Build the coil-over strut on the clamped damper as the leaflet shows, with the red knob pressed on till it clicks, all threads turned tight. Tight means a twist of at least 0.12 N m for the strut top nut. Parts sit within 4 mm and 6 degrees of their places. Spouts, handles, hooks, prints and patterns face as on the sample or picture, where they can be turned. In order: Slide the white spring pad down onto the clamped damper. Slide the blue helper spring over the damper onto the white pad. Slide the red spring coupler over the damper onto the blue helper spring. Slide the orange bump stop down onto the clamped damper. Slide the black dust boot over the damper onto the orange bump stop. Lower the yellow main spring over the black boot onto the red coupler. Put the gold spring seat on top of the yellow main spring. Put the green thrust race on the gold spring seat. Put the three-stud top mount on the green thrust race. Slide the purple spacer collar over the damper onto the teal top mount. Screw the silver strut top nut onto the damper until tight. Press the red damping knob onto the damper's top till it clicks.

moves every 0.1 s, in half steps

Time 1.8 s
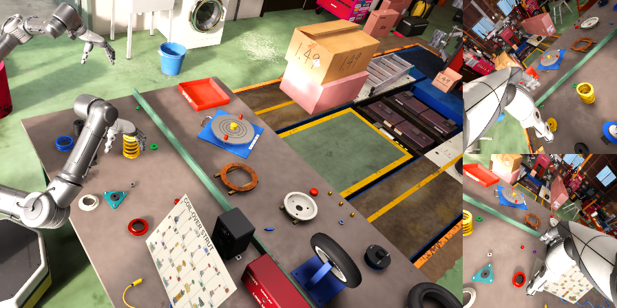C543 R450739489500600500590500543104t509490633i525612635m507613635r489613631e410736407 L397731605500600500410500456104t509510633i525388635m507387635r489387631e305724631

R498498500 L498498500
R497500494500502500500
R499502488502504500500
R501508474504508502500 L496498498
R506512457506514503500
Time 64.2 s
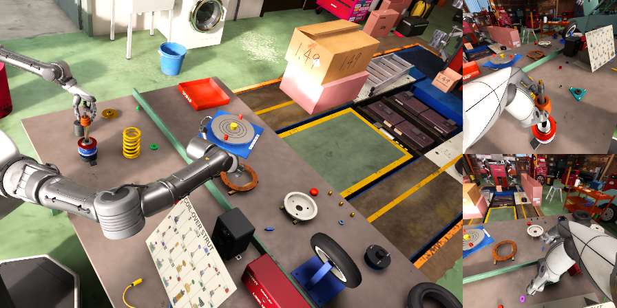C543 R540734477493587549600504506104t509490633i525612635m507613635r489613631e470684377 L392783567510587451402500481020t514474634i516426635m507452568r489454560e276722575

L498552498t503466488
L496564498t503466488
L496570500t503466488e512534503
L498572500t503466488
L498570498t503466488
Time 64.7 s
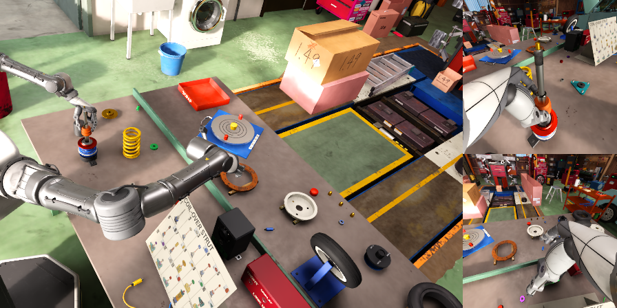C543 R540734477493587549600504506104t509490633i525612635m507613635r489613631e470684377 L392800567510586451402500481020t514475634i517426635m507452568r489454560e278730576

L496562498t503466488
L496552500t503466488
L498538500t503466488
L498530498t503466488
L498524500t503466488
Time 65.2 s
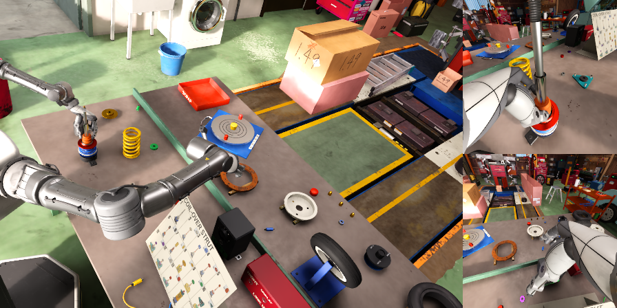C543 R540734477493587549600504506104t509490633i525612635m507613635r489613631e470684377 L392810567510586451402500481020t514475634i517426635m507452568r489454560e280738576

L498520500t503466488
L496520500t503466488
L496522500t503466488
Lt503466488
Lt503466488i505533487
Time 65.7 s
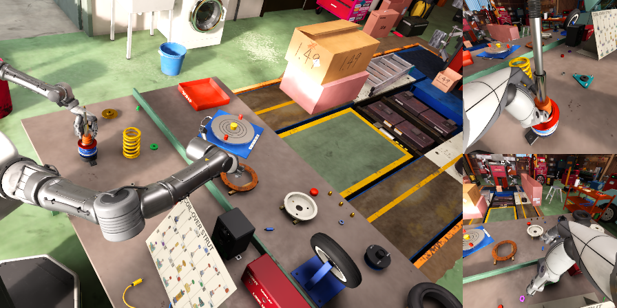C543 R540734476493587549600504506104t509490633i525612635m507613635r489613631e471685377 L392811567510587451402500481020t514475633i517426635m507452568r489454560e280739576

Lt504466488
Lt503466488
L496520500t504466489
L496514500t504466489
L496510500t504465489e506496501
L496504500t504466489e504492502
L496500500t502473493i504525492e500498500
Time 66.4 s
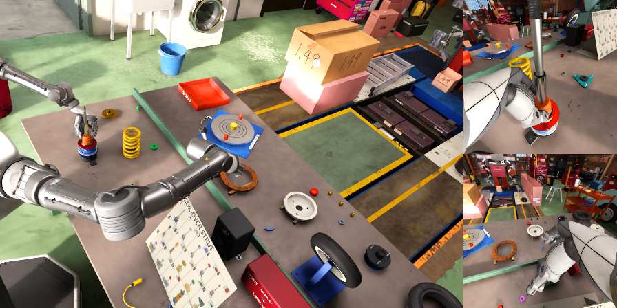C543 R540734477493587549600504506104t509490633i525612635m507613635r489613631e471685377 L392811567509587451402500481020t514475633i516427635m507452568r489454560e280737576

L496500498t501491498i501509498
Lt500501500i499500500
Li500499500
Lt500501500
Li501500500
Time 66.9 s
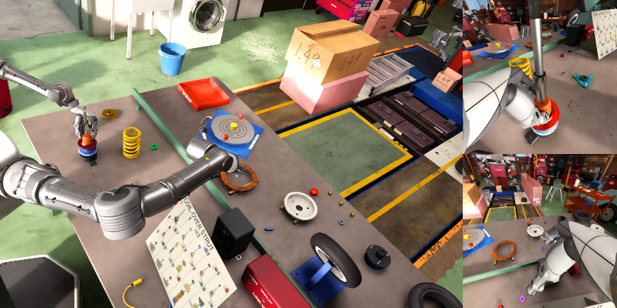C543 R540734477493587549600504506104t509490633i525612635m507613635r489613631e470684377 L392811567510587451402500481024t514478634i516424635m507452568r489454560e280737576

Lt500502500i500498500
Lt499506500i500493500m500501503r500501503
Lt499507500i500491500m500501507r500502506
Lt499504500i500494500m500502508r500503507
Lt500501500i500498500m500500507r500502507
Lm500500505r500501505
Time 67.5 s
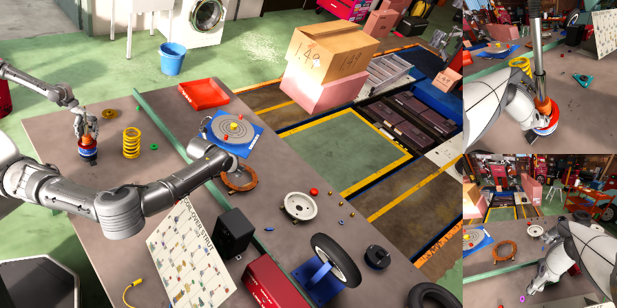C543 R540734477493587549600504506104t509490633i525612635m507613635r489613631e470684377 L392811567510587451402500481033t513484634i516416635m507454576r489457568e280737576

Lt500499500
Lm499500502r500500502
hold
hold
L496492502
L497486506
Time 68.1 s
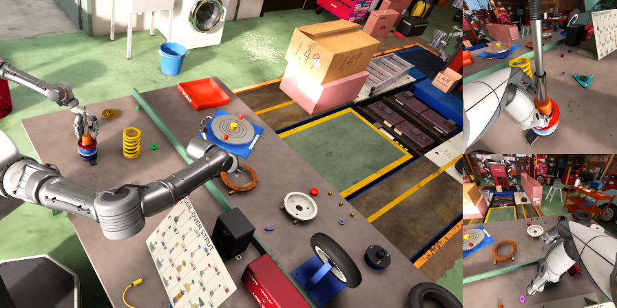C543 R540734477493587549600504506104t509490633i525612635m507613635r489613631e470684377 L392810567510587451402500481032t513483634i516416635m506453580r489457571e280737576

L493476513
L490468521500498500500
L483464534500496500500
L476466545500496500500t500502500i500497500
L467472557500494500500t499506500i500494500
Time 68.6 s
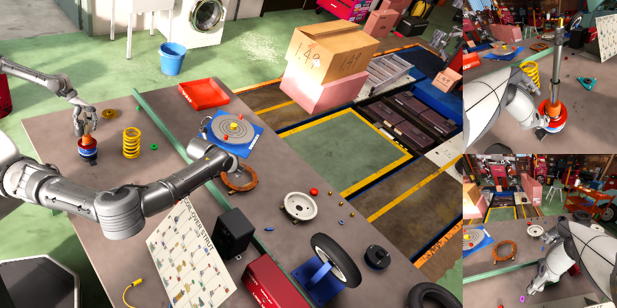C543 R540734477493587549600504506104t509490633i525612635m507613635r489613631e470684377 L388802576511587451402500479034t513484634i516414635m506453580r489457571e277734575

L460482568500490500500t499509500i500491500
L453498577500488500500e479504494
L450512581500486500500e481510494
L446526584500484500500e483518494
L448534580500484500500e489526495
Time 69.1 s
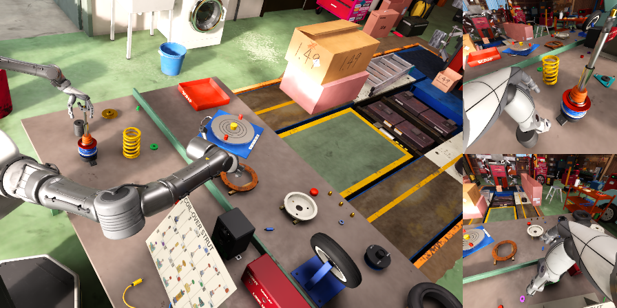C543 R540734477493587549600504506104t509490633i525612635m507613635r489613631e470684377 L377805597517586453406500467046t512492634i516407635m506453580r489457571e270736574

L451536573500486500500e496528496
L458532562500486500500e500522498
L467528549502488500500
L474520539502490500500
L482514524
